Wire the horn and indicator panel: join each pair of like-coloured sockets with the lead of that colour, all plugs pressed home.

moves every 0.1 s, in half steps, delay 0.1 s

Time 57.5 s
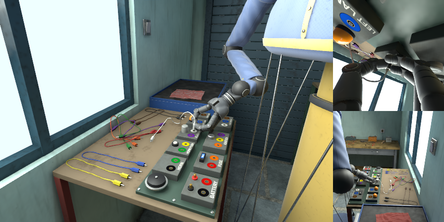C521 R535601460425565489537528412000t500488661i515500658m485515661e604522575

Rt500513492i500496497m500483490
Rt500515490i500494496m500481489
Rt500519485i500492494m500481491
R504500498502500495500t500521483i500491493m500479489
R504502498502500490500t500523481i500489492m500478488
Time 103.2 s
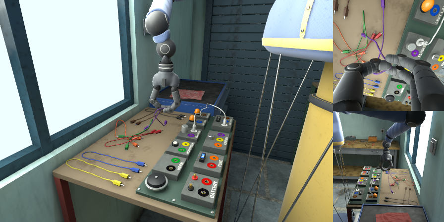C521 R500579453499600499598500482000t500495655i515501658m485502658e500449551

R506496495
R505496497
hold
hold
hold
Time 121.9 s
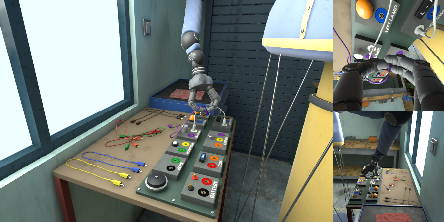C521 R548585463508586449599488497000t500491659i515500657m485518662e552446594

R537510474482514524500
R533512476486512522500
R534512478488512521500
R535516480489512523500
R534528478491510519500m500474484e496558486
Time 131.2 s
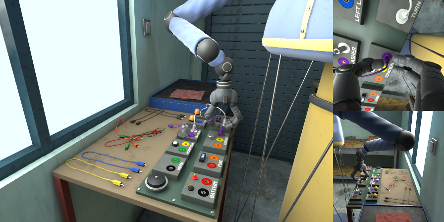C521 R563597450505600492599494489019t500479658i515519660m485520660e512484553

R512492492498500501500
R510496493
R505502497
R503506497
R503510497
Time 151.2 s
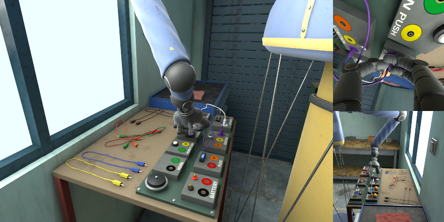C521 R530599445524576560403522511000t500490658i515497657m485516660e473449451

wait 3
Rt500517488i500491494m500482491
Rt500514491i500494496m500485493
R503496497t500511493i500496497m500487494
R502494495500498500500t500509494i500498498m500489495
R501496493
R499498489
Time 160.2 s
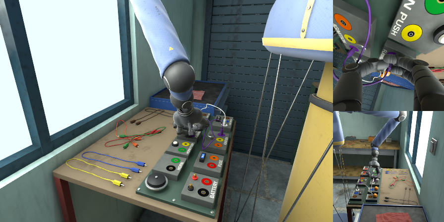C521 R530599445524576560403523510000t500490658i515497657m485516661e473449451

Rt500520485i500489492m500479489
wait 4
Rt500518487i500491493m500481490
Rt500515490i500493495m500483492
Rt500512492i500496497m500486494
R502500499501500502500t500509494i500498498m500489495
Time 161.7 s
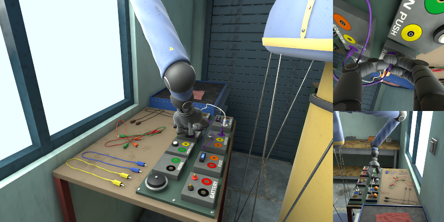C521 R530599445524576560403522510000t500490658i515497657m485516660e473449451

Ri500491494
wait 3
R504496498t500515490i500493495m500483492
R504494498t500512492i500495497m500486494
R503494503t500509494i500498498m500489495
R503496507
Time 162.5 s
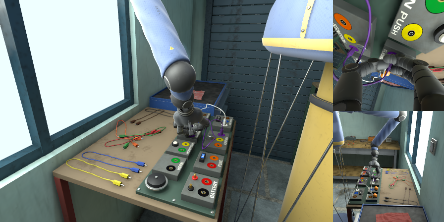C521 R530599445524576560403522510000t500490658i515497657m485516661e473449451

R503498505
hold
hold
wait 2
R501500497498500501500
hold
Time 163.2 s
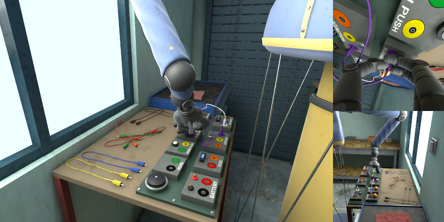C521 R530599446524576560403522510000t500490658i515498657m485516661e473449452

R501500497
hold
R504500498
hold
R502502499t500510494i500496498m500488495
Rt500512492i500494496m500486493
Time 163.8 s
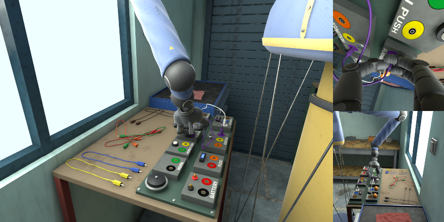C521 R530599446524577560403522510000t500490658i515498657m485516661e473449453

R502498499t500514490i500493495m500484492
Rt500515490i500492495
hold
hold
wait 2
R501498497t500513491i500494496m500485493
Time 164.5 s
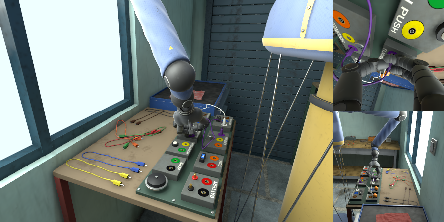C521 R530599446524577559403522510000t500490658i515497657m485516661e473449453

R501496497t500510494i500497498m500488495
R504494498t500509494m500489495
R505496497502500499500
R506498495
hold
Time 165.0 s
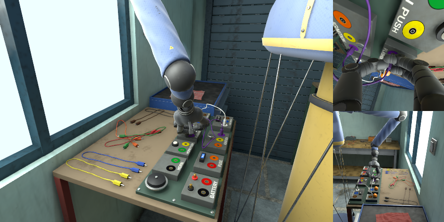C521 R530599446524576560403522510000t500490658i515498657m485516661e473449452

hold
R502500499
R502502499
hold
hold
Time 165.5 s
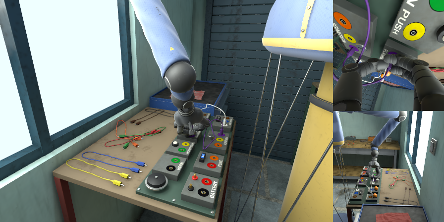C521 R530599446524576560403522510000t500490658i515498657m485516661e473450452

R501500497
hold
R504502498
R504502498
R502502499
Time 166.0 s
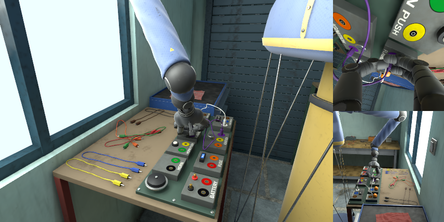C521 R531600446524576560403522510000t500490658i515498657m485516661e473450452

R502504499t500511493i500495497m500487494
Rt500514491i500494496m500485493
R502496499t500516489i500492494m500483491
hold
hold
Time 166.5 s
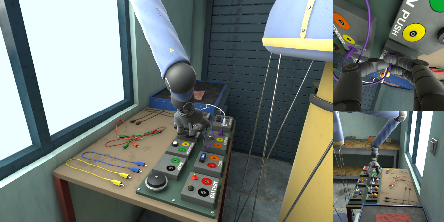C521 R530600446524576560403522510000t500490658i515497657m485516661e473450452

Ri500492494
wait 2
R501500497t500514490i500494495m500484492
R500502496t500511493i500496497m500487494
R497504495
R498506496498500501500t500513491i500495496m500486493
R501508497496500502500t500515490i500493495m500484492
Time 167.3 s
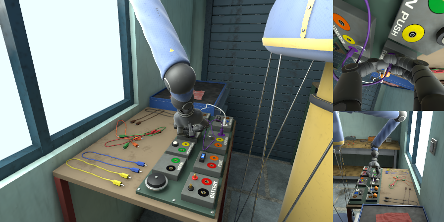C521 R530601445524576560403522510000t500489658i515497657m485516661e473451452

R502506499496500502500t500517488i500491494m500482491
R501504497496500502500t500519486i500490492m500480489
R501506497495500503500t500520485i500489492m500479489
R502506499495500503500
R502508499495500503500
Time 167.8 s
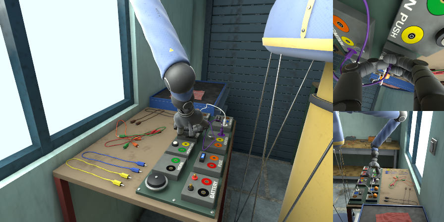C521 R530602445523579557403521510000t500490658i515497657m485516661e473450454

R501510497493500503500
R501512497492500502500
R501512497494500501500
Rm500479488
hold
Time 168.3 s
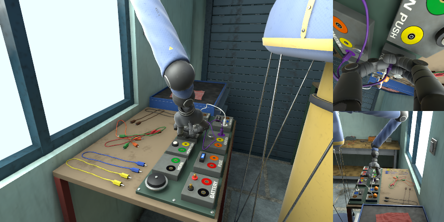C521 R530603445522582553403520509000t500490658i515496657m485516661e472450458

hold
R503502497t500519486i500491493m500480489
R503498497t500511492i500500498m500487493
Rt500497499i500515502m500497498
R503496497t500490500i500520502m500503499
R503492497497496503500t500489501i500519503m500504499e500502513
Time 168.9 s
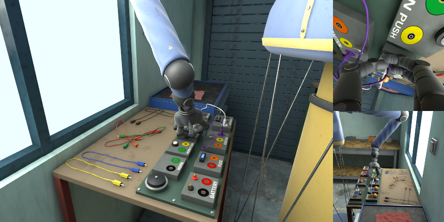C521 R530603445522582553402520509003t500486657i515507657m485517661e472450458

R504490500492490506500t500489502i500517503e499504531
R502486504485484511500t500495501i500509502m500502500e499500545
R502482504479476516500i500503500m500501500e497488546
R500480504474472521500i500499500m500499500e499488549
R500480504473470522500i500498500m500499500e502504572
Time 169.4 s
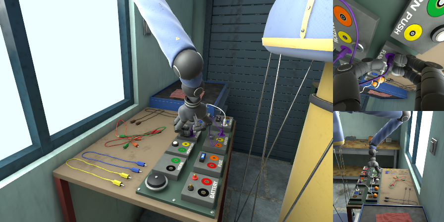C521 R529599446503591541401508489021t500477659i515521660m485520660e472448468

R502482504475472518500t500501500e505510573
R502484504479478516500e503498554
R500490500489488510500t500501500e502496528
R503496497497496503500t500501500e499498516
R503498497e501502511
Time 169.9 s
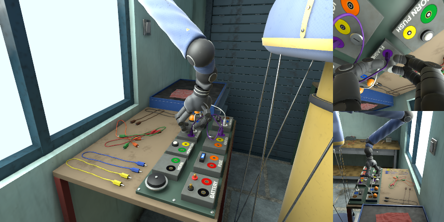C521 R528596446487596526404494473019t500478659i515520660m485519660e472449478

Re500498509
hold
Rt500501499
hold
hold
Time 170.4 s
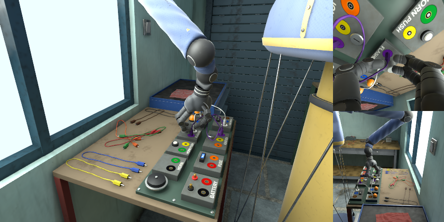C521 R528596446487596526404494473018t500479658i515520660m485519660e472449478

R497496497
R489496496
R491500495
R497504497
R502506499t500500501
R504508498
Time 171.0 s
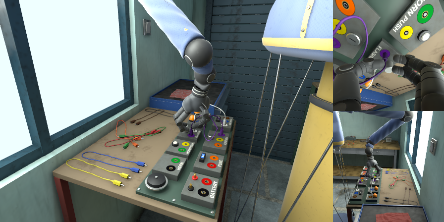C521 R526597446487596526404494473018t500479658i515520660m485519660e472449479

R504508498
R502508499
R502508499t500499501e503514525
R502508499e505524535
R502512499500500500500e507528534
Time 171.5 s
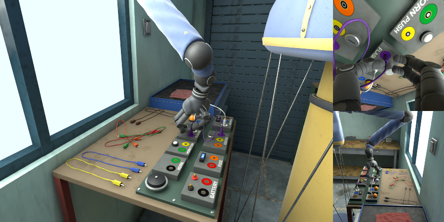C521 R527599446487596526404494473017t500480657i515520660m485519660e473451480

R502512499t500497504e506526532
R499510498
Rt500495506
Rt500495507
Rt500494507
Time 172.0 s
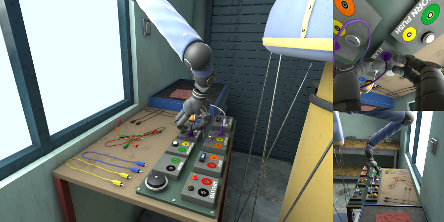C521 R527599446487596526404495472016t500481655i515520660m485519660e474455485

Rt500494508
R502502499t500493508
R504496500t500493509
R504498500t500493508
hold
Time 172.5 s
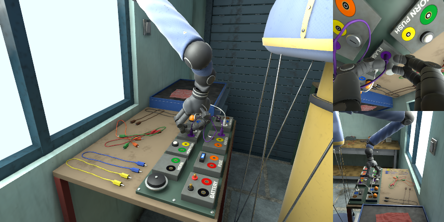C521 R527598446487596526404495473017t500480659i515520660m485519660e474454485

hold
R505504502t500493505
R505504502
R508496503t500500498
R512482503t500504495
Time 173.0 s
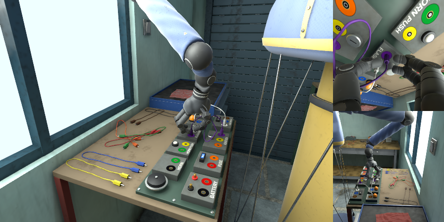C521 R528598446487596526404494473023t500474664i515520660m485519660e474454485

R514470502t500504495
R509462496500500500500t500503496
R495454471494500496500t500502498
R482448447489500494500
R477440436483500492500t500501499
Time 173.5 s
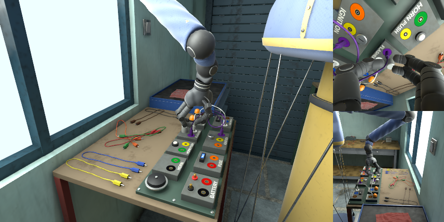C521 R527588441489597522404495473018t500479658i515520660m485519660e473446487

R477436436482500491500
R484448457486500493500t500500501
R494466478489500496500t500499501
R499474487492500497500e506472537
R501474488494500496500e500450509
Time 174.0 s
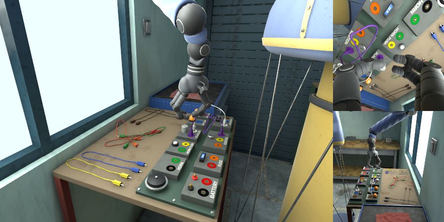C521 R524576431494599511404497473018t500479658i515520660m485519660e474436496

R500472487494500496500e496402469
R499472487494500496500e498370435
R495474489495502498500e504364428
R474484501490512502500e513416499
R448498515485526505500e518472591
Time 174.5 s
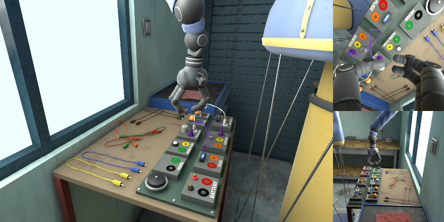C521 R521570428495600504403496477018t500479659i515520660m485519660e474405483

R431512527478540510500e523510639
R428520529475552514500e527532644
R428526525476556515500e529546630
R430526519477554517500e531546614
R433526518479554516500e530550598
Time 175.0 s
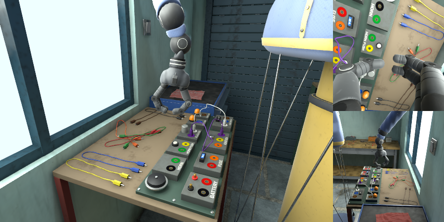C521 R502575435484598489403486519018t500479659i515520660m485519660e479410511

R432528520482556517500e528558584
R431532523484556518500e536586591
R432532525485554520500e547614606
R432534529486556522500e540606581
R432534529487556524500e523580536
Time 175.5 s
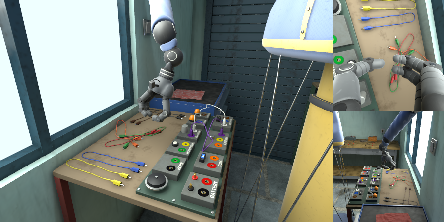C521 R482583442462592488430479568018t500479659i515520660m485519660e488430534

R434540524490552527500
R433540522491550528500
R432546525492548530500
R431550527493546532500
R442556527495536527500e511584490
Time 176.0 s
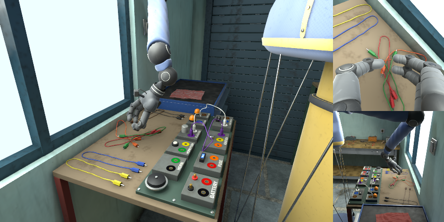C521 R459596451437577506480476595018t500479659i515520660m485519660e491455535

R452558525498522519500e513566494
R470542516499510512500e508536494
R491520504e506516499
R500506496e505508502
R503504497e507508506
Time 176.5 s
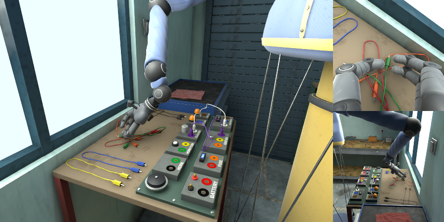C521 R452606456432572512492476597018t500479659i515520660m485519660e494467536

hold
hold
hold
R497502497500494500500
R492506497502490499500
